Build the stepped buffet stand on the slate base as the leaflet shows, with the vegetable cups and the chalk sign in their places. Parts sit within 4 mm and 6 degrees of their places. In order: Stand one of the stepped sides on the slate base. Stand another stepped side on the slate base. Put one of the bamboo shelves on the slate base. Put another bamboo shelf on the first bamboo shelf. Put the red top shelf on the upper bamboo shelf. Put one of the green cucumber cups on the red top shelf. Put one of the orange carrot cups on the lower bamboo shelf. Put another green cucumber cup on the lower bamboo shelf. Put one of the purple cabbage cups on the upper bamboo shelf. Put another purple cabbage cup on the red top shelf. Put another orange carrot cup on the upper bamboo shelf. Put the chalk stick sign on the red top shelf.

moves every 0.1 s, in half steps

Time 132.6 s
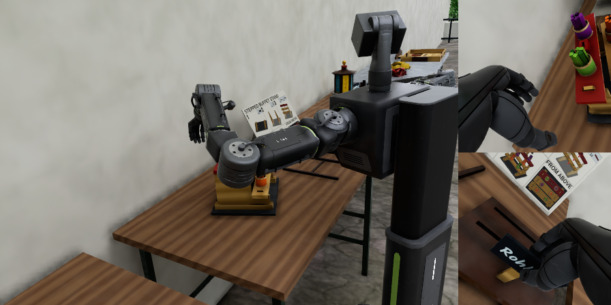C522 R650654694500600500417500556010t513527604i518549606m503550606r490549603l477551592e701592618 L471607545500600500544500410054t513494605i518427606m504428605r490427602l477425592e498592457

Rt500504500i500494500m500494500r500494500l500494500
Rt499504500i500494500m500494500r500495500l500495500
Rt499504500
Rt500503499m500499499r500495499l500495500
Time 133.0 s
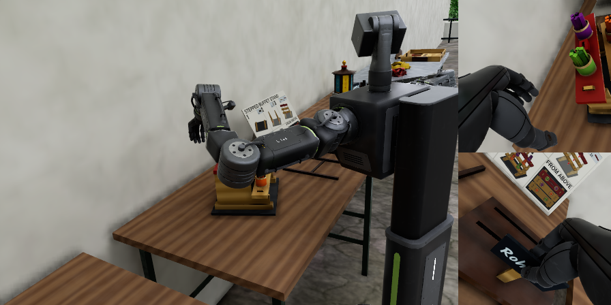C522 R650654694500600500417500556001t513529605i518543606m503543606r490543603l477545592e701592618 L471607545500600500544500410054t513494605i518427606m504428605r490427602l477425592e498592457

Rt501508497i499497498m500499498r500495499l500495500
Rt501511496i499497498r500498499
Rm500499499r500498499
Rt501510497l501499499
hold
R501490497i500498499
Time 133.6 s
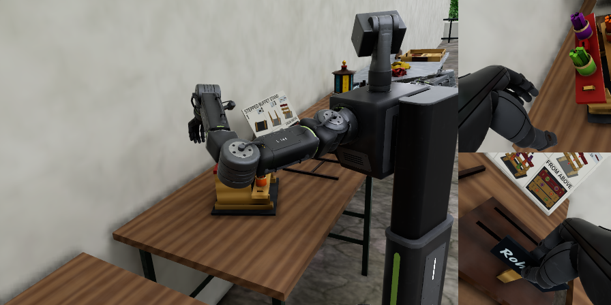C522 R650654694500600500417500556000t513529605i517541605m503543604r489542603l476541592e701592618 L471607545500600500544500410054t513494605i518427606m504428605r490427602l477425592e498592457

R501476497
R498448497
R494416494
R474404481500498500500
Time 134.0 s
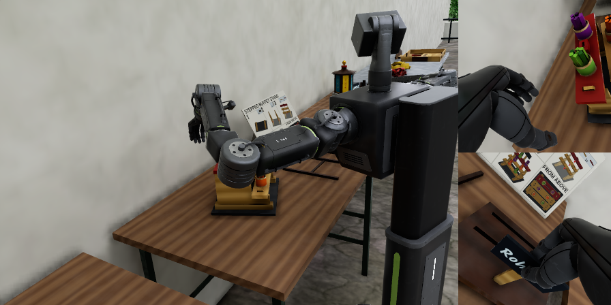C522 R650647694500600500417500556000t513529605i517542605m503543604r489541603l477540592e702592617 L472607546500600500544500410054t513494605i518427606m504428605r490427602l477425592e498592457

R443414460500494500500
R413436443500492500500
R395452433500490500500
R389460430500488500500
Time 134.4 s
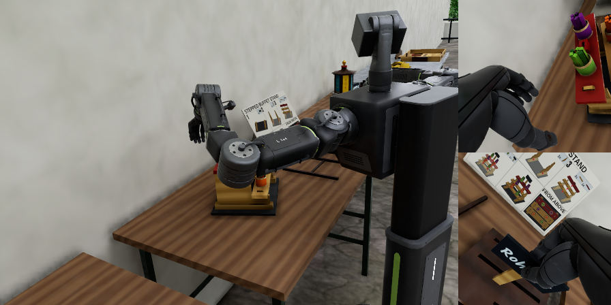C522 R637635686500600500415500553000t513529605i517542605m503543604r489541602l477540592e702590616 L471607545500600500544500410054t513494605i518427606m504428605r490427602l477425592e498591457

R388464428498488501500
R389464427498488501500e474480526 Le500502500
R389464427498488501500e467474527
R389464427498488501500
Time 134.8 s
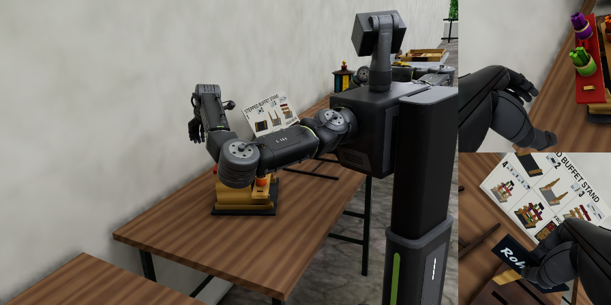C522 R618629674500600500411500546000t513529605i517542605m503543604r489541602l477540592e698588620 L471607545500600500544500410054t513494605i518427606m504428605r490427602l477425592e498592457

R389464427498488501500
R389464427499490503500
R389464427501490502500
R389464427499488503500
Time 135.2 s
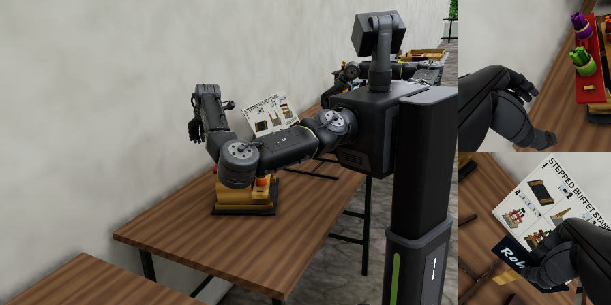C522 R601623663500600500409500541000t513529605i517542605m503543604r489541602l477540592e690583626 L471607545500600500544500410054t513494605i518427606m504428605r490427602l477425592e498592457

R388464428499488503500e423458538
R388464428498488501500
R389464427498488501500
R389464427500488500500
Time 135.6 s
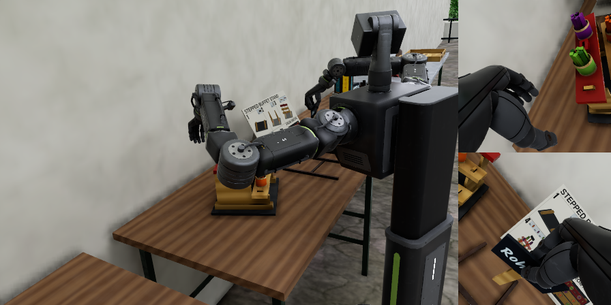C522 R579617650500600499406500534000t513529605i517542605m503543604r489541602l477540592e676576633 L471607545500600500544500410054t513494605i518427606m504428605r490427602l477425592e498592457

R390464429499490503500
R390464429499490503500e395458516
R390464429499490503500t501511496i500499499e392458508
R389464427501488502500e388458501
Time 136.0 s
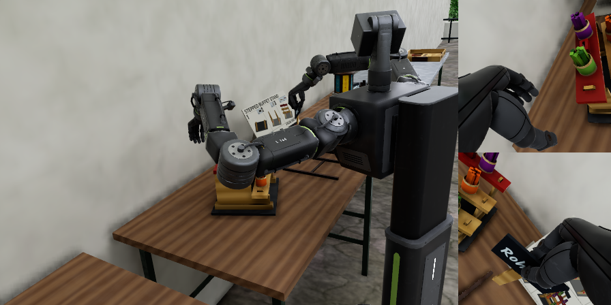C522 R560611638499600499404500528000t513529604i517542605m503543604r489541602l477540592e658569636 L471607545500600500544500410054t513494605i518427606m504428605r490427602l477425592e498592457

R389462427501488502500e386466495
R390462429499488503500e387470488
R392464428499490503500e387474481
R392464428499490503500e384476473
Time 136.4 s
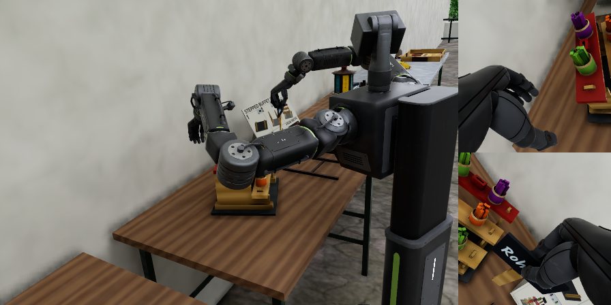C522 R540604626499600499402500522000t513530604i517542605m503543604r489541602l477540592e638563634 L471607545500600500544500410054t513494605i518427606m504428605r490427602l477425592e498592457

R392464428499490503500e385480466
R390464429499488503500e385486458
R391464431499488503500e385492451
R391464431499488503500e384496442
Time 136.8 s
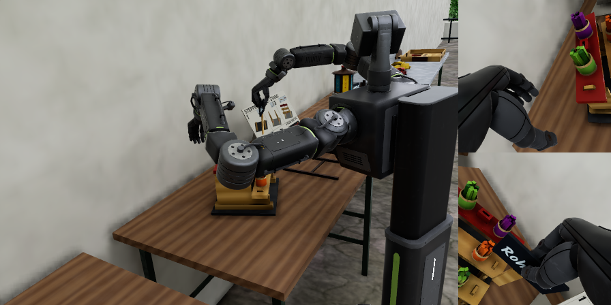C522 R521598614499600498401499515000t513530604i517542605m503543604r489541602l477540592e618560627 L471607545500600500544500410054t513494605i518427606m504428605r490427602l477425592e498592457

R391464431499490503500e387498431
R391462431501490502500
R393462430501490502500
R394472431499490503500
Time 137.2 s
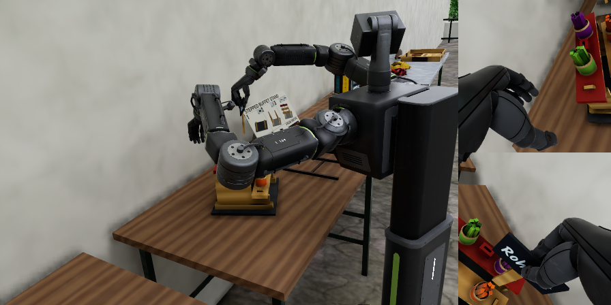C522 R501592601499600498400500509000t513530604i517542605m503543604r489541602l477540592e598560614 L471607545500600500544500410054t513494605i518427606m504428605r490427602l477425592e498592457

R399490435500490504500
R422520450499492503500
R455552469501494502500t500509497m501499500
R484566489e484530493
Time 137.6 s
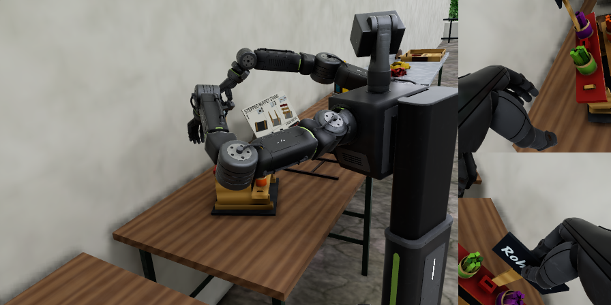C522 R486594592499600497400499503000t513530604i517543606m503543604r489541602l477540592e584565600 L471607545500600500544500410054t513494605i518427606m504428605r490427602l477425592e498592457

R498558501
R505538504
R504518500
hold
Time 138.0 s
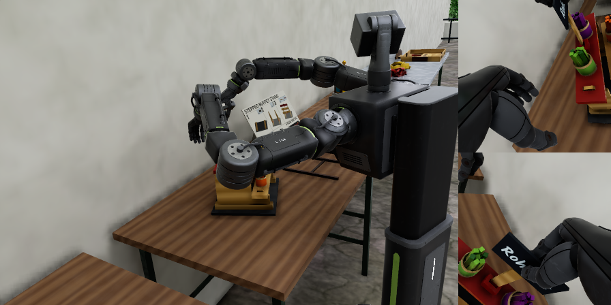C522 R486602592499600498400499503000t513530604i517542605m504543605r489541602l477540592e584568602 L471607545500600500544500410054t513494605i518427606m504428605r490427602l477425592e498592457

hold
hold
Rt500510497m500498499r501498499
hold
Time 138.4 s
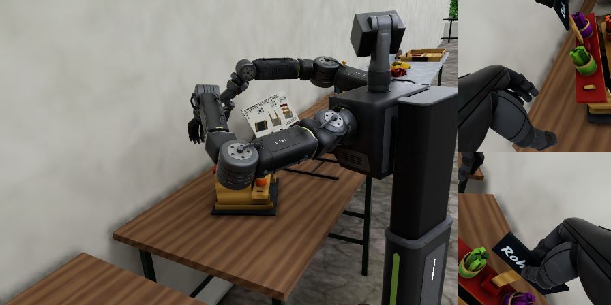C522 R485603592499600498400499503000t513530604i517543606m504542604r489541602l477540592e584568602 L471607545500600500544500410054t513494605i518427606m504428605r490427602l477425592e498592457

hold
R506498501
R507498500r500499500
hold
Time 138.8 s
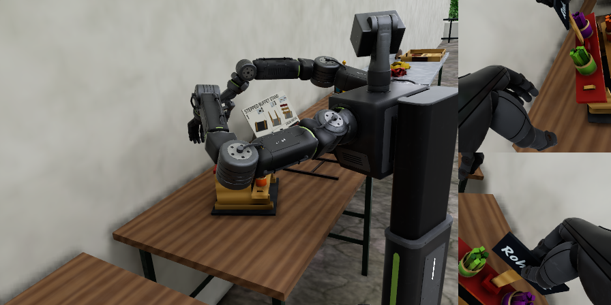C522 R486603592499600498400499503000t513530604i517543606m504542604r489541602l477540592e584568602 L471607545500600500544500410054t513494605i518427606m504428605r490427602l477425592e498592457

hold
hold
R504498500
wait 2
R504502500501504502500
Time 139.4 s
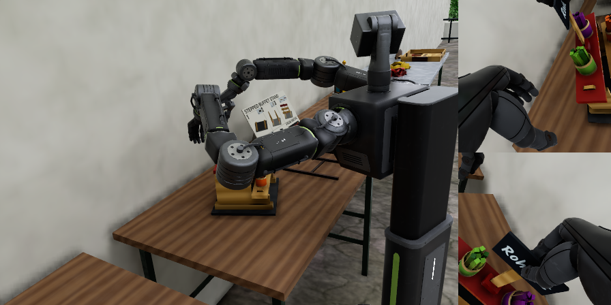C522 R486603592499600498400499503000t513530604i517543606m504542604r489541603l477540592e584568602 L471607545500600500544500410054t513494605i518427606m504428605r490427602l477425592e498592457

R503506498502508503500
R503506498
hold
hold
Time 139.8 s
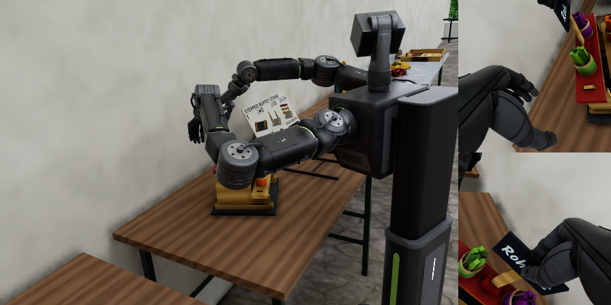C522 R486604592497600499400497506000t513530604i517543606m504542604r489541603l477540592e585568603 L471607545500600500544500410054t513494605i518427606m504428605r490427602l477425592e498592457

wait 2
R503500498
R502502499
R502504499
R503504501
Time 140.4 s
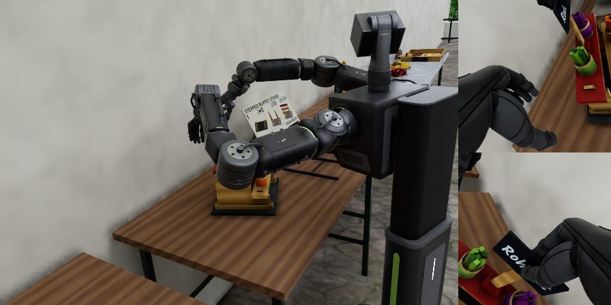C522 R485604592497600499400497506000t513530604i517543606m504542604r489541603l477540592e584568602 L471607545500600500544500410054t513494605i518427606m504428605r490427602l477425592e498592457

R504506500e496512500
R504508500e494518501
R504510500e494518501
R504512500e497514502
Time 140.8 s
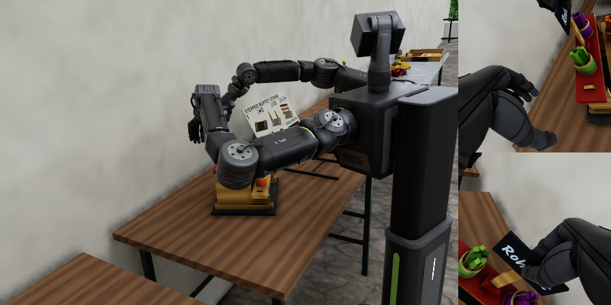C522 R485606592497600499400497506000t513530604i517543606m504542604r489541603l477540592e584570603 L471607545500600500544500410054t513494605i518427606m504428605r490427602l477425592e498592457

R504510500
R503510498
R505512497
R505512497502498499500
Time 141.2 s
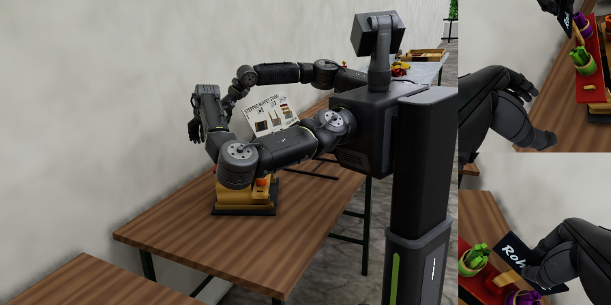C522 R485608592497600499400497506000t513530604i517543606m504542604r489541603l477540592e584571604 L471607545500600500544500410054t513494605i518427606m504428605r490427602l477425592e498592457

R504512500
R504512500
R503512498
R503510498
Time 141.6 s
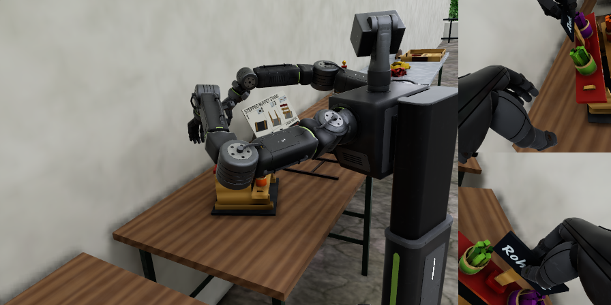C522 R486610592498600499400498506000t513530604i517543606m504542604r489541603l477540592e584572604 L471607545500600500544500410054t513494605i518427606m504428605r490427602l477425592e498592457

hold
R504504500
hold
R503498501
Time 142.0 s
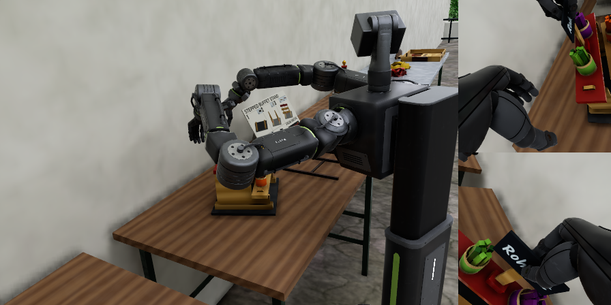C522 R486611592498600500400498506000t513530604i517543606m504542604r489541603l477540592e584572604 L471607545500600500544500410054t513494605i518427606m504428605r490427602l477425592e498592457

Rt501509497i500496498r501498499
hold
hold
hold
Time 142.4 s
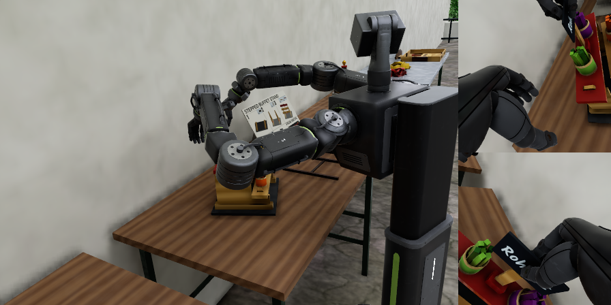C522 R485611592498600499400498506000t513530604i518542605m504542604r490540602l477540592e584572604 L471607545500600500544500410054t513494605i518427606m504428605r490427602l477425592e498592457

hold
Rt500506499i500499500m500499500r500499500
Rt500501500i500500501m500499500r500499500
Rt500499500i500501500m500501500r500501500l500501500
Rt500499500i500501501m500502500r500502500l500502500
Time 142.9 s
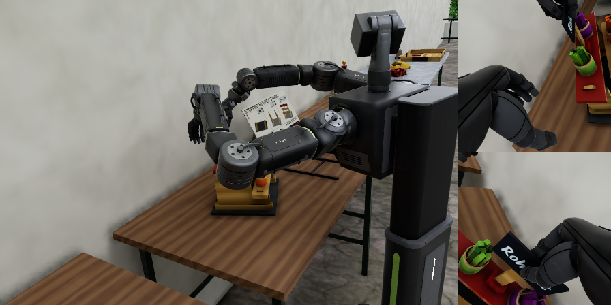C522 R485611592498600499400498506002t513528605i518543606m504542605r490540603l477540592e584572604 L471607545500600500544500410054t513494605i518427606m504428605r490427602l477425592e498592457

Rt500498500i500503501m500503500r500503500l500503500
Rt500498500i500504501m500503500r500503500l500503500
Rt500493499i500510500m500509500r501506499l499510500
Rt500491499i500513499m500512500r500517501l499516500
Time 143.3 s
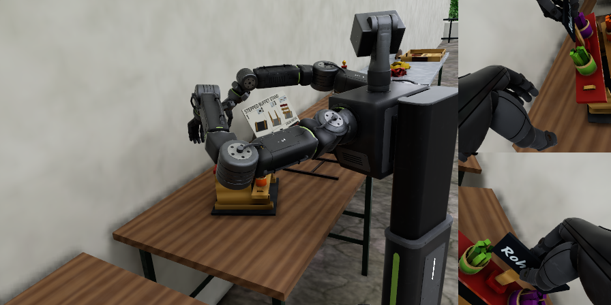C522 R485611592498600499400498506010t513525605i518547607m504547604r490545602l477545592e584572604 L471607545500600500544500410054t513494605i518427606m504428605r490427602l477425592e498592457

Rt500494500i500512500m500510501r500514500l500513500
Rt500499500i500506499r499508500l500508500
Rl501504500
Rm500501500
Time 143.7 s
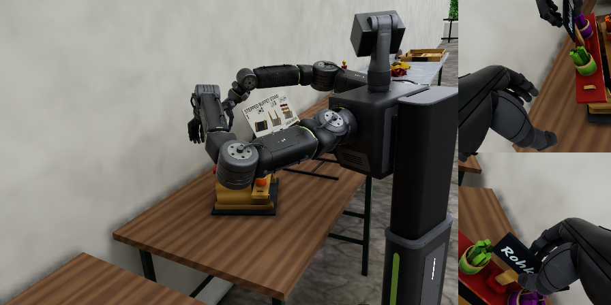C522 R485611592498600499400498506024t513520604i518557605m504557605r490558603l477559592e584572604 L471607545500600500544500410054t513494605i518427606m504428605r490427602l477425592e498592457

R504494500
R504480500
R508456502
R519426507
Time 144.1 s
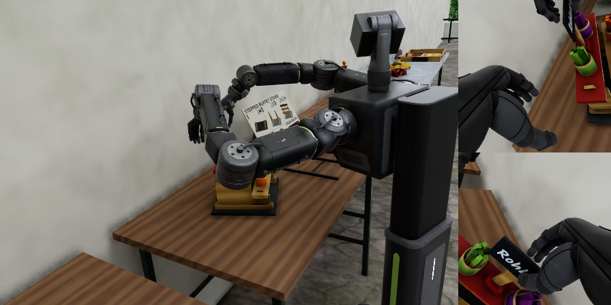C522 R486606592498600499400498506024t513521604i518558605m504557605r489558603l477560592e584571604 L471607545500600500544500410054t513494605i518427606m504428605r490427602l477425592e498592457

R539416518
R570436537
R597466555e584470582
R614494566e600480593
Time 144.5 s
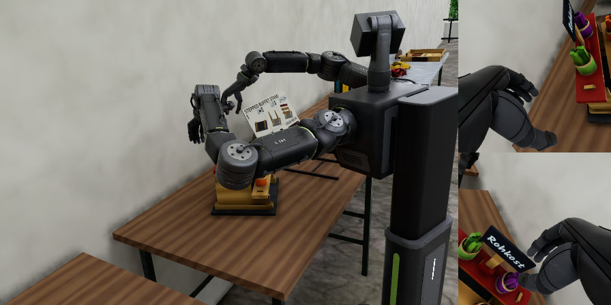C522 R497597599497600500400497506024t513521604i518558605m504557605r489558603l477560592e593565612 L471607545500600500544500410054t513494605i518427606m504428605r490427602l477425592e498592457

R618508568e607492589
R613516564e602502578
R597514555e589506560
R575512541
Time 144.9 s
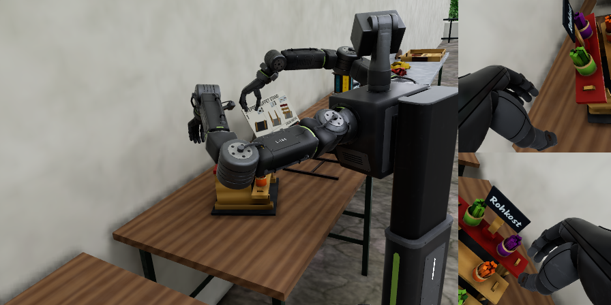C522 R513598608497600500400497506024t513521604i518558605m504557605r489558603l477560592e611564626 L471607545500600500544500410054t513494605i518427606m504428605r490427602l477425592e498592457

R549508526
R527504514
hold
hold
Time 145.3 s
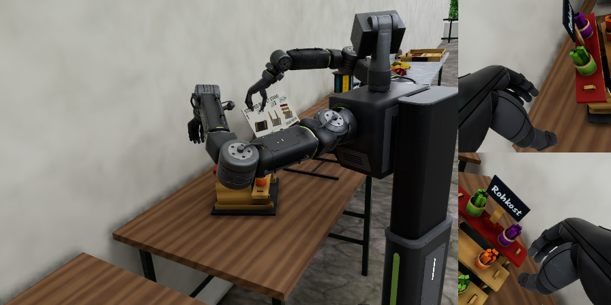C522 R519600612497600500400497506024t513521604i518558605m504557605r489558603l477560592e616565629 L471607545500600500544500410054t513494605i518427606m504428605r490427602l477425592e498592457

hold
hold
hold
hold
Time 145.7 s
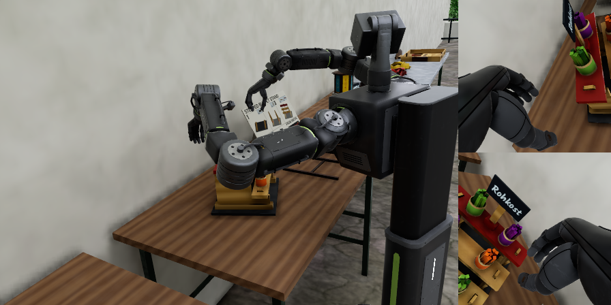C522 R519600612498600500400498506024t513521604i518558605m504557605r489558603l477560592e616565629 L471607545500600500544500410054t513494605i518427606m504428605r490427602l477425592e498592457

hold
hold
hold
hold
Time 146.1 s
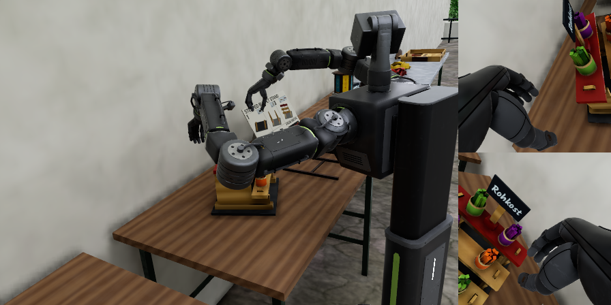C522 R519600612498600499400498506024t513521604i518558605m504557605r489558603l477560592e616565629 L471607545500600500544500410054t513494605i518427606m504428605r490427602l477425592e498592457

done
